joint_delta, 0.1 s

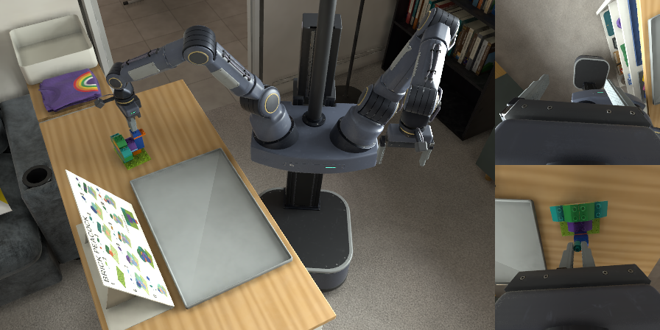R joints 39 20 -55 86 18 63 -43, 126 -654 141, 0 0 -100, -79 -61 0, 14. L joints -13 5 1 94 -20 86 17, 387 218 310, 0 0 -100, 0 -100 0, 110. Torso joints 543. Base. Camera 1352 -136 1348, -66 -6 -75, -7 100 -1

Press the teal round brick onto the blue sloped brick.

R502501501503501497498486 B500500500
